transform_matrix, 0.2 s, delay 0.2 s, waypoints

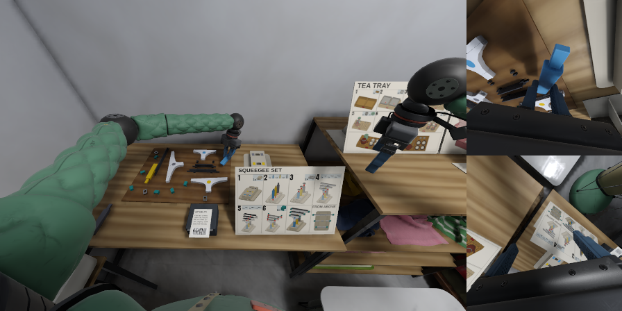R 522 -376 383, 0 1 -100, -82 58 0, 110. L 796 112 82, -30 20 -93, -59 -81 1, 25. Base. Camera 146 4 701, 73 8 -68, 11 -99 0
right matrix: -0.576 -0.818 0.000 0.522 -0.818 0.576 0.006 -0.376 -0.005 0.003 -1.000 0.383; gripper: 0.110
left matrix: 0.752 -0.589 -0.295 0.796 -0.553 -0.808 0.203 0.112 -0.358 0.010 -0.934 0.082; gripper: 0.025
base: 0.000 0.000 0.000

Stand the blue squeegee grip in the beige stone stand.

right matrix: -0.568 -0.823 -0.001 0.522 -0.823 0.568 0.005 -0.375 -0.004 0.004 -1.000 0.383
left matrix: 0.287 -0.958 -0.029 0.783 -0.957 -0.287 0.036 0.060 -0.043 0.017 -0.999 0.102; gripper: 0.001
base: 0.000 0.000 0.001
